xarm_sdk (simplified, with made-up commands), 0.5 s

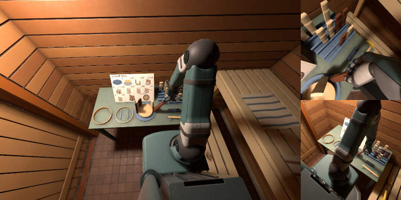R 456 15 993, 5 60 -80, -7 -80 -60, 6, tips 15 37 124, 24 58 125, 6 58 124. Base. Head -4 58. Camera 9 169 1744, 53 -4 -85, -7 -100 0
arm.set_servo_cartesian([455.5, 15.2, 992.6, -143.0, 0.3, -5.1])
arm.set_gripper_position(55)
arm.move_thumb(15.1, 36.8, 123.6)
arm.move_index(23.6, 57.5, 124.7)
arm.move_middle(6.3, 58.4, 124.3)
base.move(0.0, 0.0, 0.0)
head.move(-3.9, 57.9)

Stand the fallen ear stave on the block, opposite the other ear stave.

arm.set_servo_cartesian([457.4, 22.6, 984.5, -143.0, 0.4, -3.8])
arm.set_gripper_position(51)
arm.move_thumb(14.8, 35.8, 123.7)
arm.move_index(23.5, 58.5, 124.7)
arm.move_middle(6.6, 59.4, 124.4)
